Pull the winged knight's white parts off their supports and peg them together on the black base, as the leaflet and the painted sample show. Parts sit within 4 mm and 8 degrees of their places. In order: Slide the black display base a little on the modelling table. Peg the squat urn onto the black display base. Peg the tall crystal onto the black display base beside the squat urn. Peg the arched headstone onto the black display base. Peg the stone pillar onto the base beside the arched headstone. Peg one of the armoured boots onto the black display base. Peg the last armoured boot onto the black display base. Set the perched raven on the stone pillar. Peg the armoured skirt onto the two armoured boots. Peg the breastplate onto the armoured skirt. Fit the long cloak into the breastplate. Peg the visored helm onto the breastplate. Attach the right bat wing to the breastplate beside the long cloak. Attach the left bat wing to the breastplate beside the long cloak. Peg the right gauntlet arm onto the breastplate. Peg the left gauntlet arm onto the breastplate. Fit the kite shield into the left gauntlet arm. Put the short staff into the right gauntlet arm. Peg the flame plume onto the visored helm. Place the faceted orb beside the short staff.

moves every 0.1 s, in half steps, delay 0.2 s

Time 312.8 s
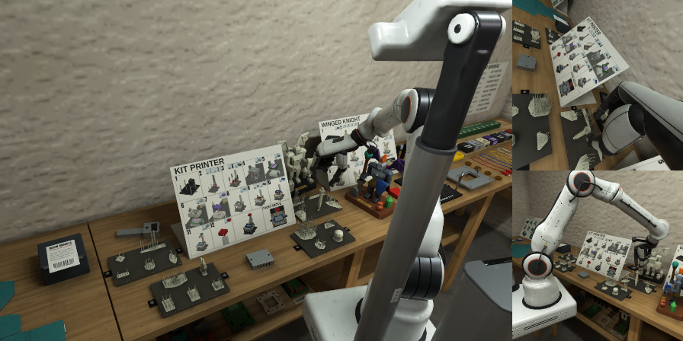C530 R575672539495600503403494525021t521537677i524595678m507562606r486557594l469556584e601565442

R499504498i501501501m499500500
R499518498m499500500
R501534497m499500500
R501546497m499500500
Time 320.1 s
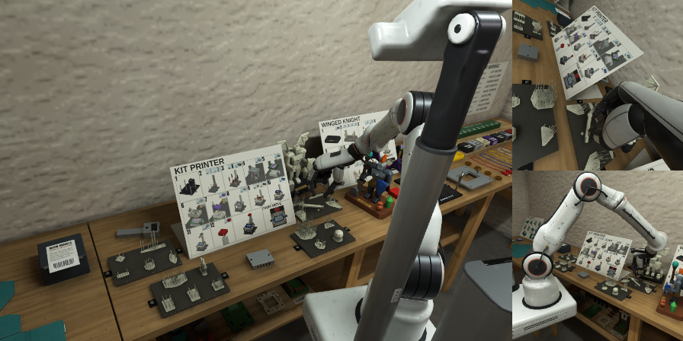C530 R575686539495600502403495525017t522541676i529597678m501560603r485557593l469556584e601569448

Rm500501501
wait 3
Rm500501502
hold
Ri498498500
hold
hold
R499484498
R499466498i499497500
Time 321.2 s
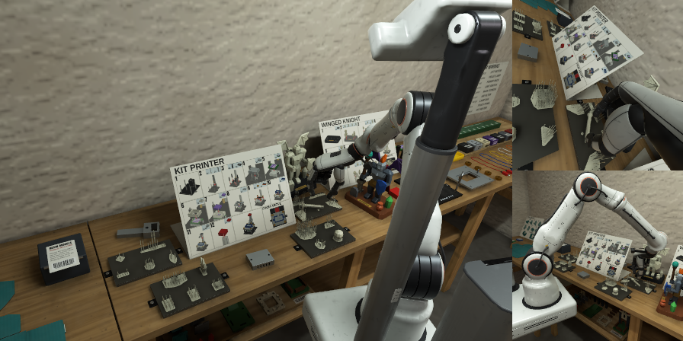C530 R575686539495600502403495525023t521536676i529599678m501560603r485557594l469556584e601569448

R499448498
R501440497
R501444497
R501454497
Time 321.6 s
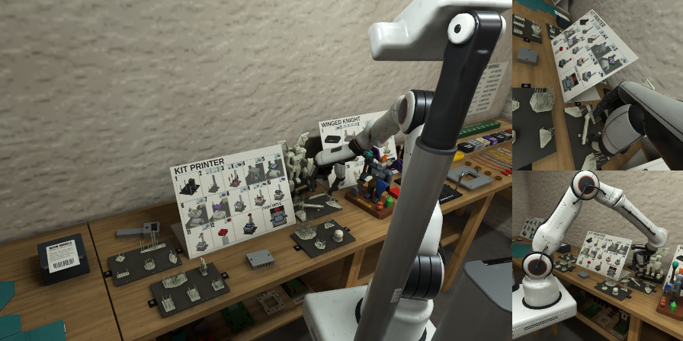C530 R575678539495600503403495525023t521536676i529600679m501560603r485557594l469556584e601566443

R499474498
hold
Rm499501501
hold
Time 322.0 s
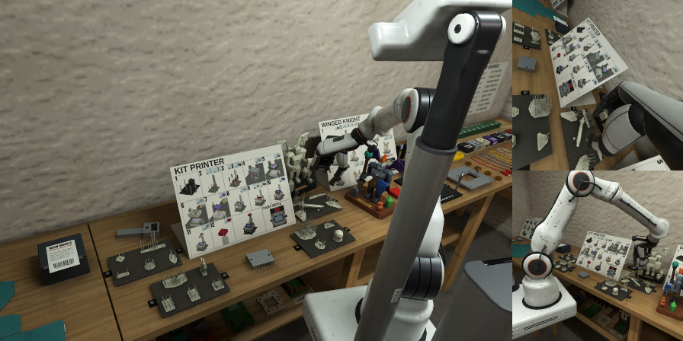C530 R575671539495600503403495525023t521536676i529600679m501560603r485557594l469556584e600565441

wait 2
Rt500499500i502500500m498501502
Rt500488502i501512502m499501513
Rt500470503i503529502m500515544
Rt500462501i506541499m502555568r499500500
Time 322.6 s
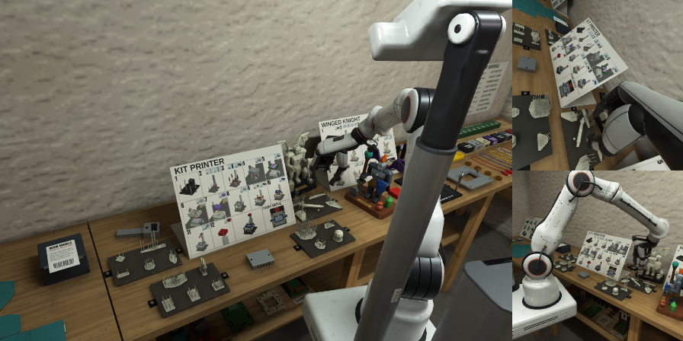C530 R575671539495600502403495525024t521535677i531600679m500560604r485557594l469556585e600565441

Rt500464497m496578555
Rt500477495i503517496m497560524
Ri500507498m501533503
Rt500496499i499504499m505516500
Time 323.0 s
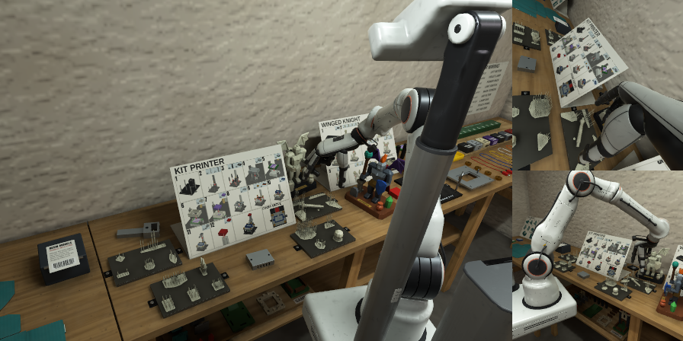C530 R575671539495600502403495525122t521491677i537643679m501625677r484557594l469556585e600565441

Rm506510500
Ri498500500m505503500
Ri495500500m501477498
Ri491500499m499439481
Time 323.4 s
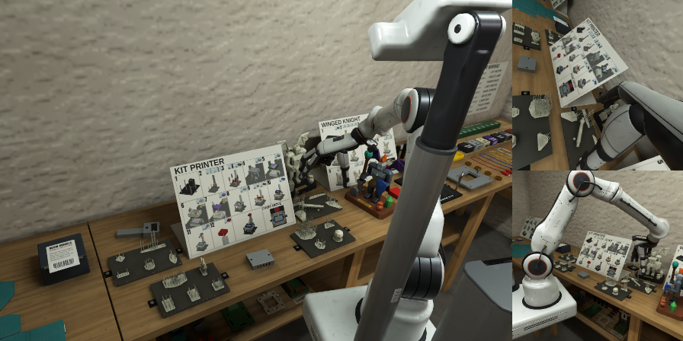C530 R575671539495600502403495525137t521484675i536648677m506648678r484557594l469556585e600565441

Ri490500499m500423447
Ri492501499m502448438
Rm501478459
Rm500496486
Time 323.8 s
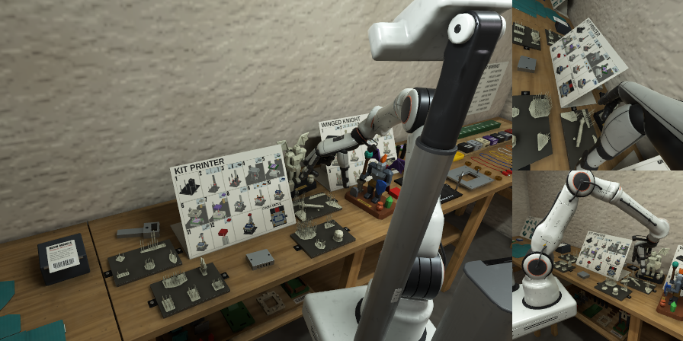C530 R575671539495600502403495525100t521485675i524644678m507567626r484557594l469556585e600565441

Ri499502499m501498491
hold
R502494499t500505501i499495501
R502486499t500510501i499491501
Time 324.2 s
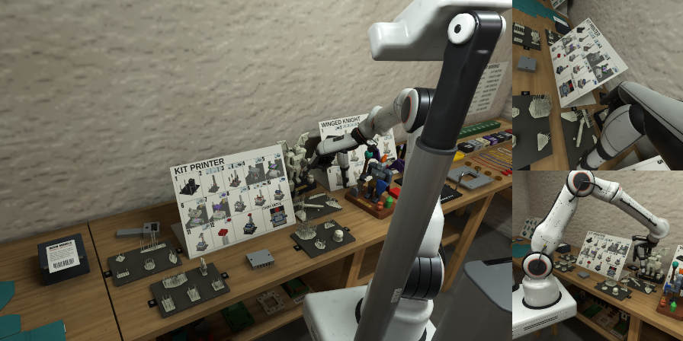C530 R575671539495600502403495525099t521485675i522647677m508562608r484557594l469556585e600565441

Rt500513501i500490500
R499502498t500513500i500494498
R499510498t500512500i500497498
Rt500512500i500494499
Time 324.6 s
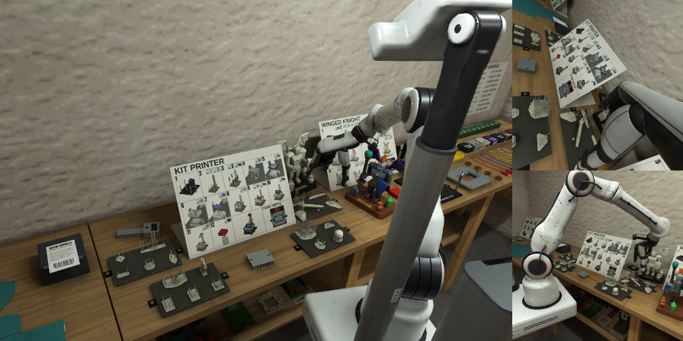C530 R575669539495600502403495525079t521497677i521632680m508562605r484557594l469556585e600565441

Rt500512500i500489500
Rt500511500i500488500
Rt500510500i500488500
Rt500510500i500488500
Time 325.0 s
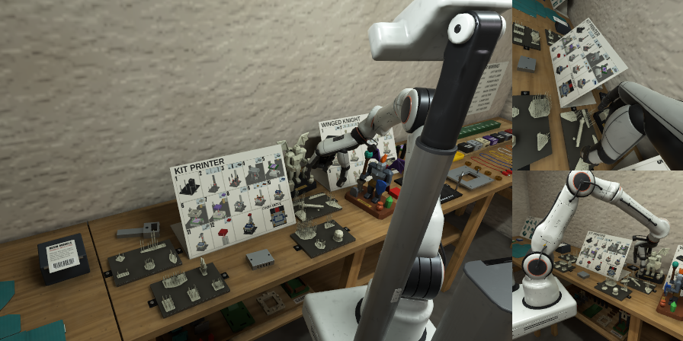C530 R575671539495600502403495525058t521513677i522622678m508562605r484557594l469556585e600565441

Rt500509500i500488500
Rt500509500i500488500
Rt500509500i500488500
Rt500509500i499489500
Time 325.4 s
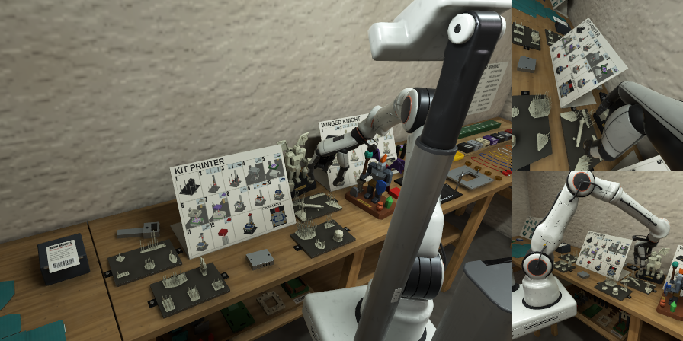C530 R575671539495600502403495525036t521526677i522605678m509562605r484557594l469556585e600565441

Rt500509500i499494500
Rt500504500i500497500
Rt500504500
Rt500503499i500494499m500500499r500500499l501500499
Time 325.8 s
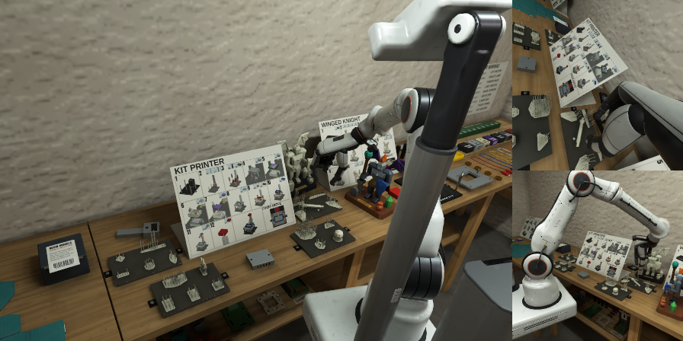C530 R575671539495600502403495525021t521537677i522596678m509561605r484557594l469556585e600565441

Rt500500499i500498500m500501500l501500500
R501496497t500501500i499500500m500500501r499500500e499506498
Rt500500501i500502500e499510496
Re498514494
